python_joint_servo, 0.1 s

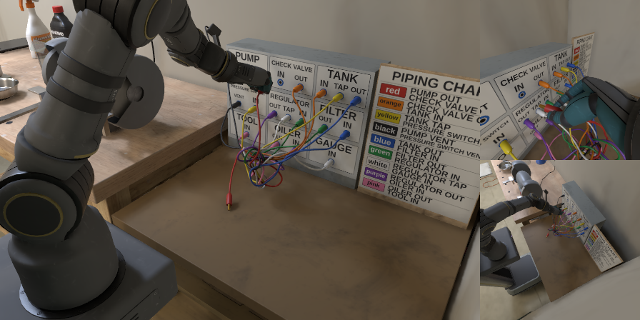R joints 46 27 67 111 85 -56 -16, 583 9 242, 69 18 -70, 25 -97 -1, 2, tips 14 28 105, 13 48 105, 6 38 53. Torso joints 543. Base. Camera -119 -444 550, 69 51 -51, 59 -81 -1
arm.servo_j([0.801, 0.477, 1.178, 1.942, 1.482, -0.971, -0.283])
arm.gripper.move(0.002)
arm.move_thumb(0.014, 0.028, 0.105)
arm.move_index(0.013, 0.048, 0.105)
arm.move_middle(0.006, 0.038, 0.053)
torso.move(0.543)
base.move(0.000, 0.000, 0.000)

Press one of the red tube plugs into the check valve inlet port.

arm.servo_j([0.502, 0.662, 1.042, 1.660, 1.541, -1.294, -0.297])
arm.gripper.move(0.000)
arm.move_thumb(0.016, 0.049, 0.096)
arm.move_index(0.017, 0.029, 0.097)
